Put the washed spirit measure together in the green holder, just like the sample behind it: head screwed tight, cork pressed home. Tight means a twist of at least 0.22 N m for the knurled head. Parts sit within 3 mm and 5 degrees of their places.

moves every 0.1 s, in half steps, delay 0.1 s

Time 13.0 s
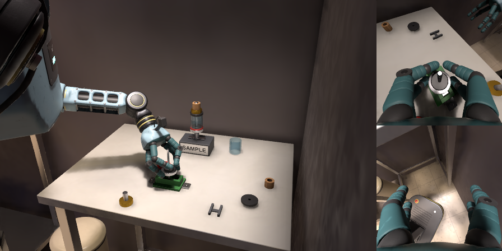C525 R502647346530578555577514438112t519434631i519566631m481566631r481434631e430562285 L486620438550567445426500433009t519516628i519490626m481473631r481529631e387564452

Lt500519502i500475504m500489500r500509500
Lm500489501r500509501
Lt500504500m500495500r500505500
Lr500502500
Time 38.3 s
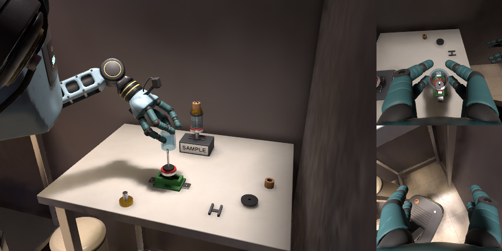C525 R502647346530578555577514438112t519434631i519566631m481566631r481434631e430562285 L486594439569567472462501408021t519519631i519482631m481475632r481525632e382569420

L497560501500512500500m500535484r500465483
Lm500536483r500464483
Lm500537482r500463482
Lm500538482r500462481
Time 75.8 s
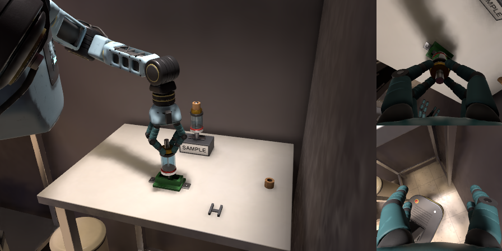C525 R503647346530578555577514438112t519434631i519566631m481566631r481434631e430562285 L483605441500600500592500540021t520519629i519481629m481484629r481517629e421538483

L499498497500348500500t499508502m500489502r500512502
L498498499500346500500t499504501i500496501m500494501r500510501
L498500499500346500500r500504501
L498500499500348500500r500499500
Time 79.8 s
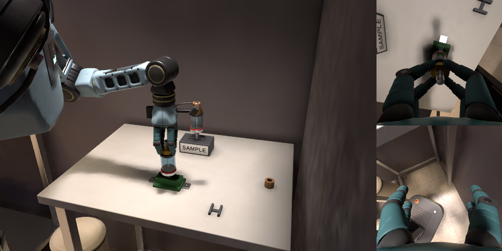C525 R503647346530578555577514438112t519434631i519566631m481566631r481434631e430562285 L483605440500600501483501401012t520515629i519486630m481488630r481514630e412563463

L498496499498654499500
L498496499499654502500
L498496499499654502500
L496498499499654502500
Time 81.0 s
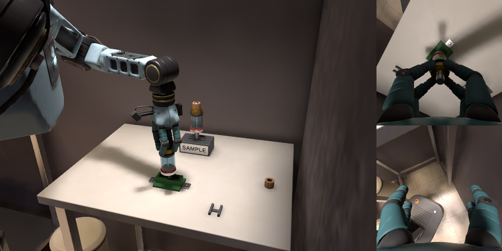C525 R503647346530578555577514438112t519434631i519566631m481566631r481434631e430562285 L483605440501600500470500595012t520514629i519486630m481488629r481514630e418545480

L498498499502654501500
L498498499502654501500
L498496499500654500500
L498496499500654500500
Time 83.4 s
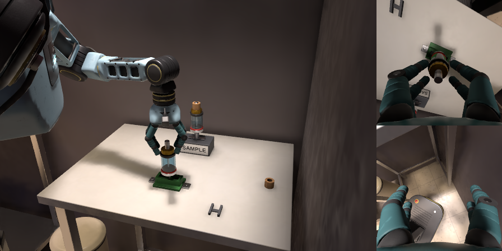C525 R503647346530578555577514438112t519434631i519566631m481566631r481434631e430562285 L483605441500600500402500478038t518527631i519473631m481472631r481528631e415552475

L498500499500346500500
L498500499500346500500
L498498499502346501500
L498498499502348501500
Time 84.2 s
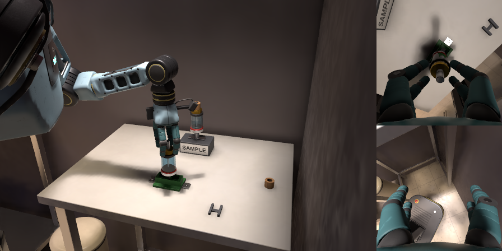C525 R503647346530578555577514438112t519434631i519566631m481566631r481434631e430562285 L483605441500600499541499409038t518527631i519473631m481472631r481528631e411565459

L498500499502354501500t500494500i500506500m500506500r500494500
L499500497502394501500t500488500i500512500m500512500r500488500
L498500499502440501500t500488500i500512500m500512500
L499500497502476501500t500498499i500504499m500504499r500496499
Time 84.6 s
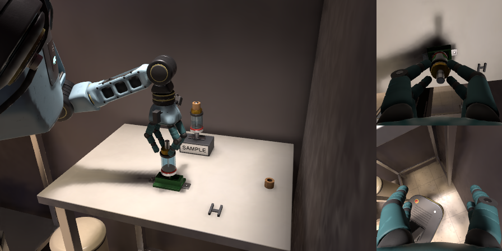C525 R503647346530578555577514438112t519434631i519566631m481566631r481434631e430562285 L483605440500600499592500461024t518519631i519480631m481479631r481521631e410571447

L498498499t500494497i500511496m500511496r500489496
Lt500487494i500520490m500520490r500480491
Lt500488495i500518492m500519492r500482492
Li500515493
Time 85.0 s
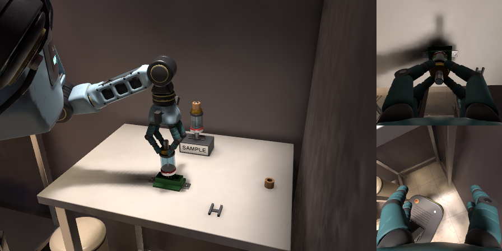C525 R503647346530578555577514438112t519434631i519566631m481566631r481434631e430562285 L483605440500600500594500467015t519516630i519485630m481484630r481516630e410572446

Lm500516493
L498498499501524498500
L500498500501564498500
L500498500500604500500e501474561
L498498499500626500500i500517493m500518492r500483493
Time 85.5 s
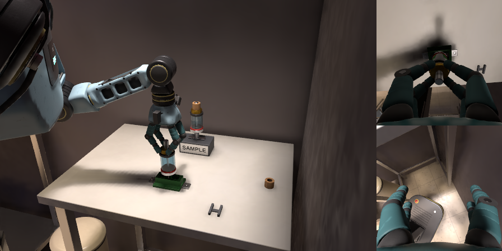C525 R503647346530578555577514438112t519434631i519566631m481566631r481434631e430562285 L483605440500600500589500455014t519515629i519485629m481484630r481515629e410571448

L497498501500634500500t499488495i500519491m500521490r500480491
L497498501498636499500t499486494i500522489m500523488r500478489
L498498499497636501500t499485493i500523487m500524487r500476487
L498498499498636499500i500523488r500476488
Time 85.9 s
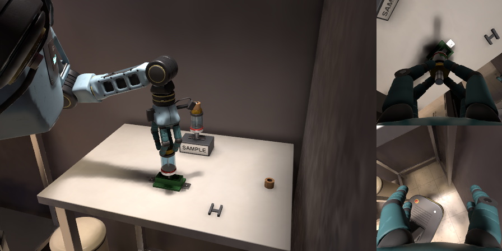C525 R503647346530578555577514438112t519434631i519566631m481566631r481434631e430562285 L483605440500600501536501407013t519515629i519486629m481485629r481515629e411565459

L498498499500636500500
L498498499500636500500e511458552
L498498499500636500500
L498498499499636502500
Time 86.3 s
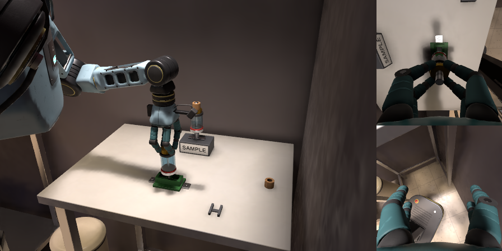C525 R503647346530578555577514438112t519434631i519566631m481566631r481434631e430562285 L483605440500600501459501409012t519515629i519486629m481485629r481515629e413559467

L498498499499634502500
L498498499497634501500
L496498499497636501500
L496498499498636499500
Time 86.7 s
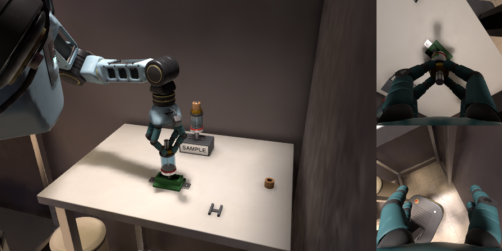C525 R503647346530578555577514438112t519434631i519566631m481566631r481434631e430562285 L483605440500600501407500464012t519515629i519486629m481485629r481515629e415553473

L496498499500636500500
L498498499500636500500
L498498499499636502500
L498498499499636502500
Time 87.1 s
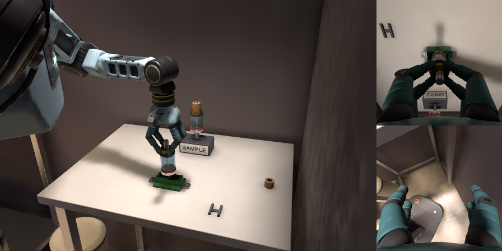C525 R503647346530578555577514438112t519434631i519566631m481566631r481434631e430562285 L483605440501600500408500540012t519515629i519486629m481486629r481515629e416548477

L498498499500636500500t499491497i500516493m500516494r500483493
L498498499500636500500i500515493m500514494r500484493
L496496499500614500500t499489496i500518491m500517493r500481491
L496498499500572500500t499487494i500522489m500519490r500477488
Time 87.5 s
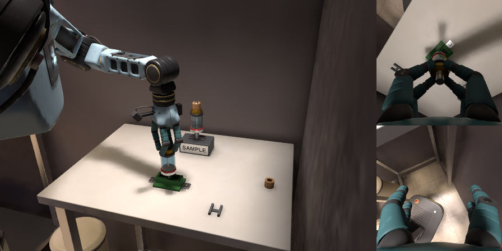C525 R503647346530578555577514438112t519434631i519566631m481566631r481434631e430562285 L483605441500600500463500593013t519515629i519486629m481486629r481515630e418544480

L499498497500534500500t499486493i500525486m500522488r500475486
Li500525487m500521489
hold
L498496499r500476487
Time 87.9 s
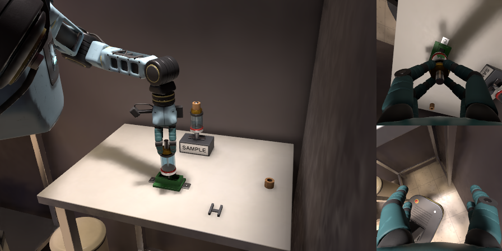C525 R503647346530578555577514438112t519434631i519566631m481566631r481434631e430562285 L483605440500600500493500600012t520514629i519486629m481487629r481515629e419543481

L498496499500508500500
L498496499500538500500
L498498499502574501500
L496498499502600501500
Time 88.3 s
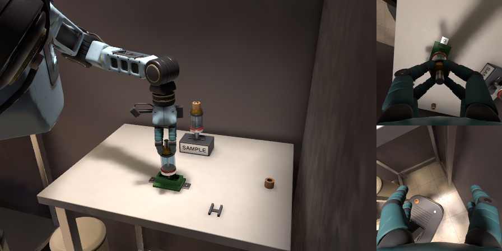C525 R503647346530578555577514438112t519434631i519566631m481566631r481434631e430562285 L483605441500600499499501600012t520514628i519486629m481487628r481515629e419543481

L496496499502606501500
L496496499500578500500i500525486m500516492
L498496499500546500500i500524487m500517490
hold
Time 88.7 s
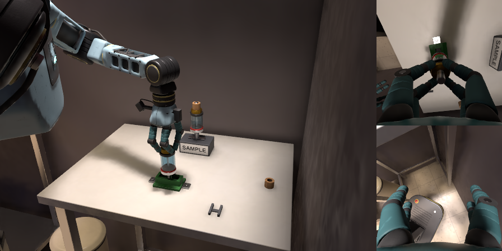C525 R503647346530578555577514438112t519434631i519566631m481566631r481434631e430562285 L483605440500600500549500587011t522513628i519486629m481492627r481514629e420541482

hold
hold
hold
hold
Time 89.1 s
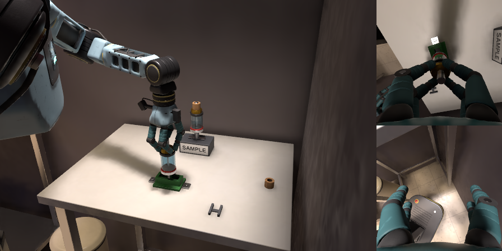C525 R503647346530578555577514438112t519434631i519566631m481566631r481434631e430561285 L483605440500600500556500583011t522513628i519486629m481492627r481514629e420540482

hold
Lt498488495i500523488m500516491r500478489
Lt498494497i500514493m500507496r500486494
Lt496507501i500498500m500491502r500503500
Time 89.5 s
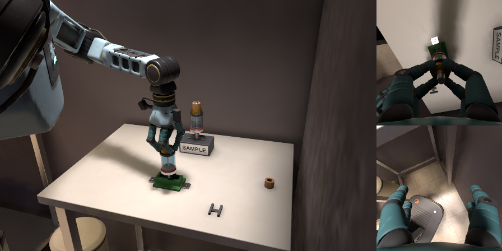C525 R503647346530578555577514438112t519434631i519566631m481566631r481434631e430562285 L483605441500600500556500583011t522513628i519486629m481492627r481514629e420540482

Lt496514503i500487502m500481504r500513503
L496496499t496515503i500486502m500479504r500515503
Lt498512502i500487502m500481503r500514502
L498498499t499504500i500494500m500493500r500506500
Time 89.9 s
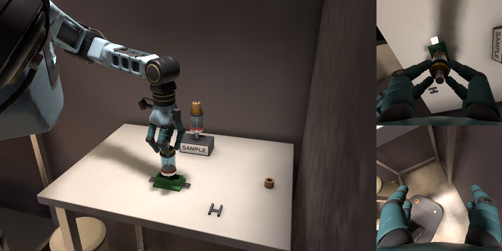C525 R503647346530578555577514438112t519434631i519566631m481566631r481434631e430562285 L483605440500600500557500582032t519525631i519477631m481478630r481523631e420540482

Li500499500m500499500r500501500
L503492499499494497500t500499500i500499500m500501500r500500499
L508482497500482496500i500499500r500500499
L525474491497460490500i500499500r500501500
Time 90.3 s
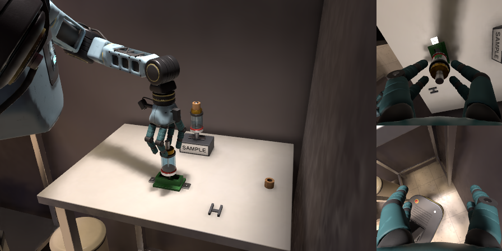C525 R503647346530578555577514438112t519434631i519566631m481566631r481434631e430562285 L483605441500600500557500582042t518529631i519471631m481471631r481529631e420540482

L549472485495432485500i500501500r500500501
L575476480491408479500i500501500
L598482477486392477500
L611486476480382475500
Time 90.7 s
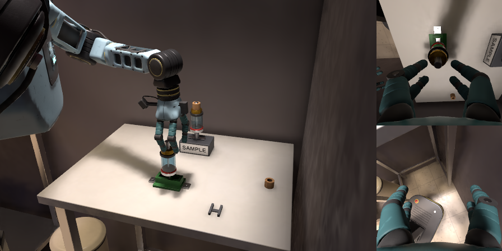C525 R502647346530578555577514438112t519434631i519566631m481566631r481434631e430562285 L491600439507600499527499596042t518529632i519471631m481471631r481529631e423542481

L622490476474378474500
L628490476469374475500
L631490475463374474500
L634488478457372474500
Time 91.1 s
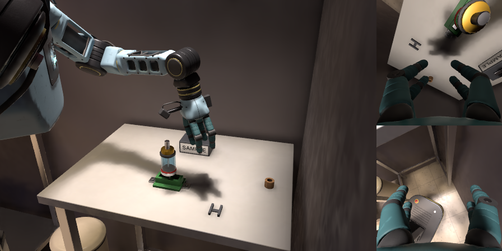C525 R503647346530578555577514438112t519434631i519566631m481566631r481434631e430562285 L511599435522597496460513591042t518529632i519471631m481471631r481529632e431549473

L635486481450372474500
L637488486446374474500
L636494488441376476500e555522421
L628506493436380477500
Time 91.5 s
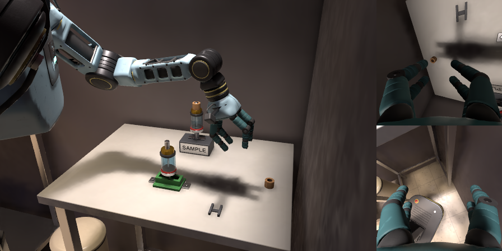C525 R503647346530578555577514438112t519434631i519566631m481566631r481434631e430561285 L534597433539592494415539535042t518529632i519471631m481471631r481529632e441555461

L610520499432384477500
L583540503427390477500
L555562507425394478500
L530582512422400479500
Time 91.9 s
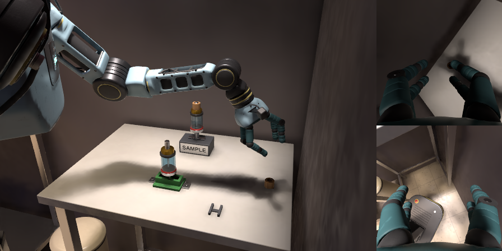C525 R503647346530578555577514438112t519434631i519566631m481566631r481434631e430561285 L554599432554583492422547459041t518529632i519471631m481471631r481529632e449558448

L513594516421406481500
L501592518424416485500
L496578516431426485500
L495556513446444489500
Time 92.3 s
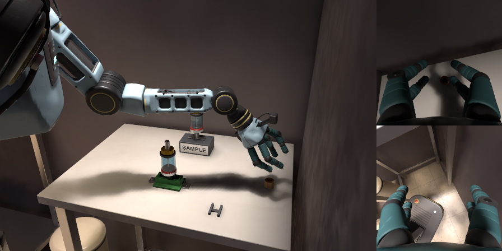C525 R503647346530578555577514438112t519434631i519566631m481566631r481434631e430561285 L559613434567573490463522410041t518529632i519471631m481471631r481529632e446564438

L495532507469466492500
hold
hold
hold
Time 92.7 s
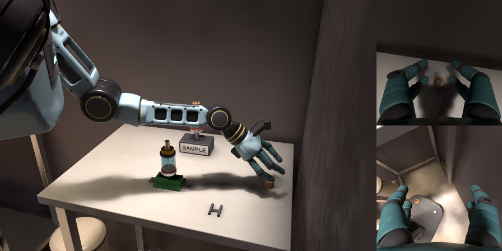C525 R503647346530578555577514438112t519434631i519566631m481566631r481434631e430561285 L559620436574567491487500401041t518529632i519471631m481471631r481529632e444566433

L497500501500500500500
hold
hold
L497514501
L497530501
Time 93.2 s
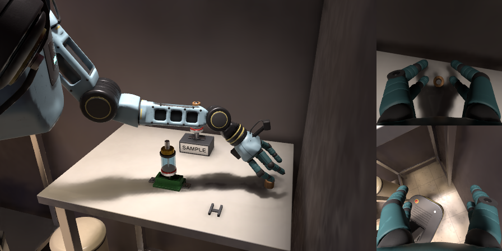C525 R503647346530578555577514438112t519434631i519566631m481566631r481434631e430561285 L559620436574567491488500401041t518529632i519471631m481471631r481529632e444566433

L498540499
L498536499t500493500i500506500m500506500r500493500
L498524499t500487500i500512500m500512500r500487500
L497514501t500487500i500512500m500512500r500487500
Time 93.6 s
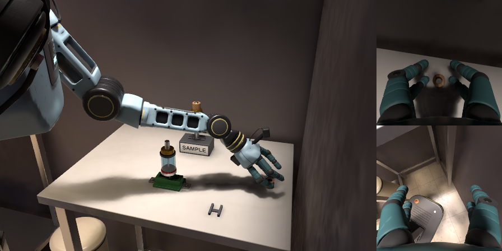C525 R503647346530578555577514438112t519434631i519566631m481566631r481434631e430561285 L559626436574567491488500401035t518525632i519474631m481473631r481526632e446565433

L497504501t500497499i500504499m500504499r500495499
Lt500495497i500508497m500509497r500491496
Lt500492497i500512496m500515495r500485494
Lt500490497i500514495m500517494r500483494
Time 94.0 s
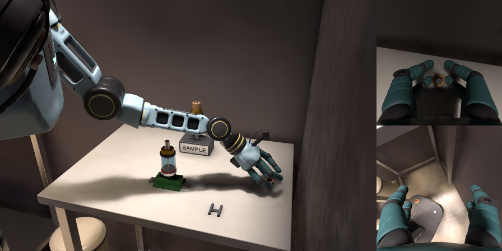C525 R503647346530578555577514438112t519434631i519566631m481566631r481434631e430561285 L559627436574567491488500401015t518516630i519484630m481480631r481518631e447565433

Lr500484494
Lt500498499
L496490500i500502499r500484494
L489472500500502500500
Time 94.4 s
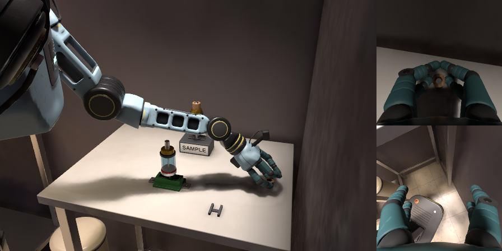C525 R503647346530578555577514438112t519434631i519566631m481566631r481434631e430561285 L559627436574567491488500401000t518508628i519494626m481480631r481518631e447565433

L473452502500506500500
L447436504500508500500
L417428508500510500500e404536530
L393426509498514499500
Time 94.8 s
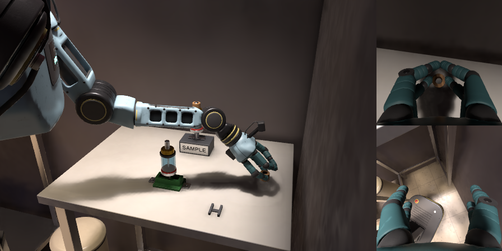C525 R503647346530578555577514438112t519434631i519566631m481566631r481434631e430561285 L554620436573567489485500401000t518509628i519494626m481480631r481518631e440568434

L377428507498516499500
L370432508498518499500
L368434507500518500500
L366436507500520500500
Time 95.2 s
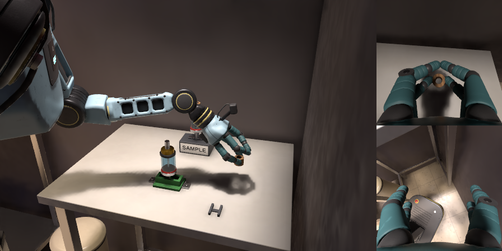C525 R503647346530578555577514438112t519434631i519566631m481566631r481434631e430562285 L534608438572567483478500403000t518509628i519494626m481480631r481518631e420573440

L366436507500520500500
L366436507498520499500
L366436507498520499500
L366438507498518499500
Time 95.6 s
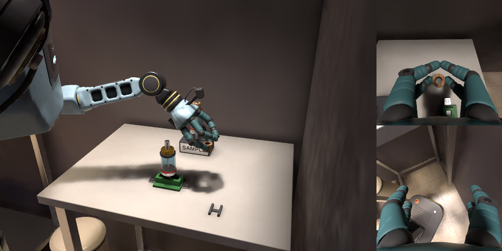C525 R503647346530578555577514438112t519434631i519566631m481566631r481434631e430562285 L512597439571567476468500405000t518509628i519494626m481480631r481518631e400570446

L376446504499518502500
L390458501499518502500
L416476501500516500500
L442498500500512500500
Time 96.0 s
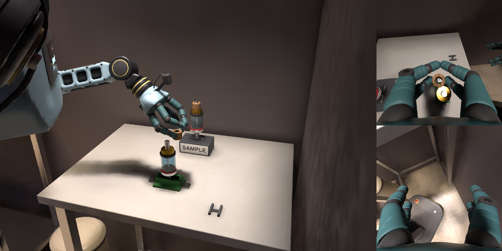C525 R502647346530578555577514438112t519434631i519566631m481566631r481434631e430562285 L491589439568567470459500409000t518509628i519494626m481480631r481518631e380561452

L467508502500508500500
hold
hold
L498502499
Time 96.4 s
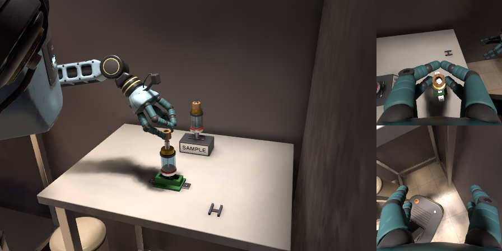C525 R502647346530578555577514438112t519434631i519566631m481566631r481434631e430562285 L485589440567567467455500411000t518509628i519494626m481480631r481518631e373555452

hold
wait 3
L501502498
hold
hold
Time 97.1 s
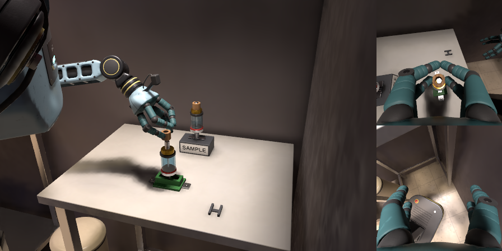C525 R502647346530578555577514438112t519434631i519566631m481566631r481434631e430562285 L485590439566567467455500411000t518509628i519494626m481480631r481518631e373555452

hold
L503502499
L503502497
L503504497
hold
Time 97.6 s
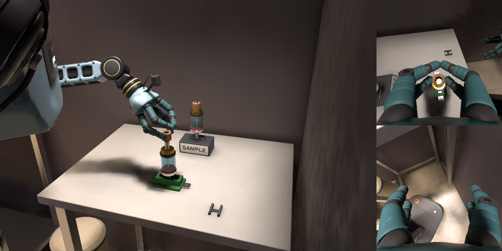C525 R502647346530578555577514438112t519434631i519566631m481566631r481434631e430562285 L486590439566567466455500411000t518509628i519494626m481480631r481518631e373556452

L501506498
L498512499
L498518499
L498524499
